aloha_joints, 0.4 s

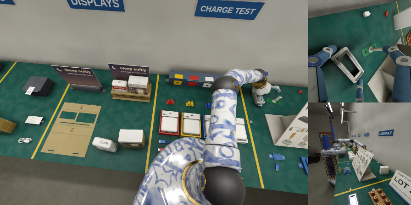R joints -16 86 -60 60 37 33 109, 718 -250 41, 28 -61 -75, -62 -70 34, 123, tips 0 -69 147, 60 35 147, -60 35 147. Torso joints 582. Base. Camera -2 180 787, 42 21 -88, 44 -90 0
[-0.287, 1.506, -1.056, 1.053, 0.653, 0.568, 1.901, 0.86, 0.000, -0.069, 0.147, 0.060, 0.035, 0.147, -0.060, 0.035, 0.147, 0.582, 0.000, 0.000, 0.000]

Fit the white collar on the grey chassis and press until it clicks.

[-0.278, 1.525, -1.056, 1.031, 0.653, 0.570, 1.914, 0.87, 0.000, -0.070, 0.147, 0.061, 0.036, 0.147, -0.060, 0.035, 0.147, 0.582, 0.000, 0.000, 0.000]
